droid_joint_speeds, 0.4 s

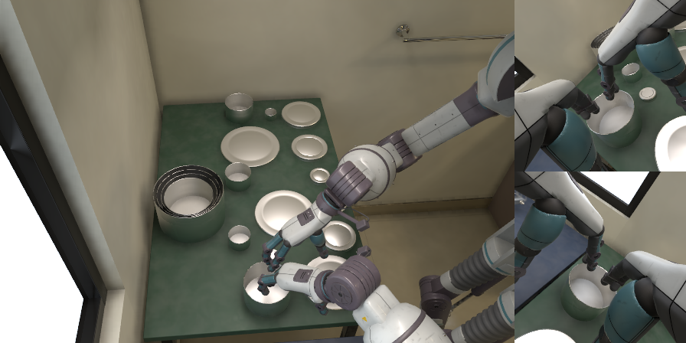R joints 42 18 -48 121 13 -89 38, 560 83 117, 1 7 -100, 94 33 3, 119, tips 21 -14 152, 30 130 154, 6 130 154. L joints 27 44 -22 128 38 -74 24, 562 192 117, 1 -8 -100, -94 35 -3, 119, tips 21 14 152, 30 -130 154, 6 -130 154. Torso joints 525. Base. Camera 607 755 1141, 6 -69 -72, -100 -9 0

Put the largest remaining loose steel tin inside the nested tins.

[-0.05, 0.05, -0.03, -0.06, -0.03, 0.13, 0.01, 0.00, 0.000, 0.000, 0.000, 0.000, 0.000, 0.000, 0.000, 0.000, 0.000, -0.06, -0.02, -0.03, -0.05, -0.07, 0.09, -0.02, 0.00, 0.000, 0.000, 0.000, 0.000, 0.000, 0.000, 0.000, 0.000, 0.000, 0.000, 0.000, 0.000, 0.000]
